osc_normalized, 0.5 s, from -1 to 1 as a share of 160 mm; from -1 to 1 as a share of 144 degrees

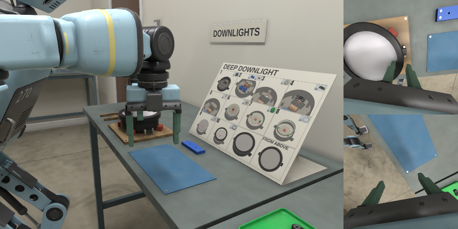R 499 -349 125, 1 0 -100, 100 1 1, 90. L 473 -18 86, 1 0 -100, 0 -100 0, 28. Base. Camera 464 -875 335, 14 95 -28, 99 -14 1

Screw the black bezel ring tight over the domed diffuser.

[0.000, 0.000, 0.000, 0.000, 0.000, 0.000, -0.64, -0.035, 0.052, 0.091, 0.001, 0.010, 0.117, 0.48, 0.000, 0.000, 0.000]
